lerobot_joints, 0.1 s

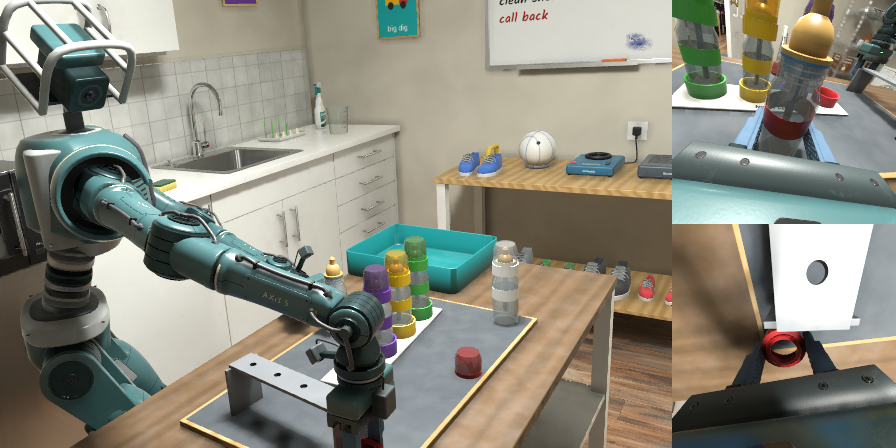R joints 64 78 -85 33 104 -75 8, 304 -757 856, -1 0 -100, 82 57 -1, 52. L joints 48 -12 -83 53 -31 4 -103, 469 -307 860, 32 -93 -19, -94 -33 1, 51. Torso joints 400. Base. Camera -1 -1432 1421, 38 88 -29, 91 -41 -8
{"right_j1.pos": 63.6, "right_j2.pos": 78.2, "right_j3.pos": -85.0, "right_j4.pos": 32.9, "right_j5.pos": 104.4, "right_j6.pos": -74.6, "right_j7.pos": 7.9, "right_grip.pos": 47, "left_j1.pos": 47.9, "left_j2.pos": -11.6, "left_j3.pos": -82.7, "left_j4.pos": 53.4, "left_j5.pos": -30.6, "left_j6.pos": 3.8, "left_j7.pos": -102.5, "left_grip.pos": 46, "t1.pos": 400.3, "forward.pos": 0.0, "left.pos": 0.0, "turn_left.pos": 0.0}

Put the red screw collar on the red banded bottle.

{"right_j1.pos": 71.1, "right_j2.pos": 81.9, "right_j3.pos": -82.0, "right_j4.pos": 37.7, "right_j5.pos": 96.3, "right_j6.pos": -82.0, "right_j7.pos": -8.5, "right_grip.pos": 43, "left_j1.pos": 47.8, "left_j2.pos": -11.6, "left_j3.pos": -82.6, "left_j4.pos": 53.3, "left_j5.pos": -30.6, "left_j6.pos": 3.8, "left_j7.pos": -102.5, "left_grip.pos": 42, "t1.pos": 400.2, "forward.pos": 0.2, "left.pos": 0.1, "turn_left.pos": 0.0}
